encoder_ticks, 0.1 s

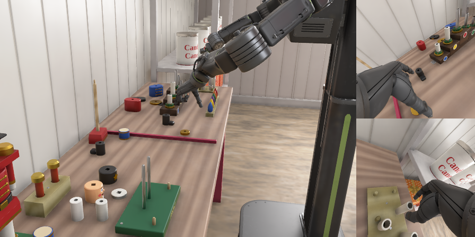R joints 45 72 -76 87 33 -53 92, 482 -514 93, 0 1 -100, 64 -77 -1, 22, tips 12 16 105, 13 63 106, 6 37 62, -8 34 55, -18 33 50. L joints 52 49 -90 113 23 -47 81, 454 99 103, -6 -27 -96, -99 17 2, 61, tips 13 10 103, 12 -89 104, 5 -36 62, -8 -34 56, -18 -33 50. Torso joints 765. Base. Camera 249 1355 507, 18 -92 -34, -98 -19 1
2557,2864,1180,3033,2427,1450,3096,22,12,16,105,13,63,106,6,37,62,-8,34,55,-18,33,50,2639,2604,1027,3328,2304,1515,2971,61,13,10,103,12,-89,104,5,-36,62,-8,-34,56,-18,-33,50,765,0,0,2048

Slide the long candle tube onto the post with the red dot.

2554,2860,1179,3030,2420,1452,3100,21,12,17,105,13,62,106,6,37,62,-8,34,55,-18,33,50,2639,2604,1026,3328,2304,1515,2971,61,13,11,104,12,-89,104,5,-37,62,-8,-34,55,-18,-33,50,765,0,0,2048
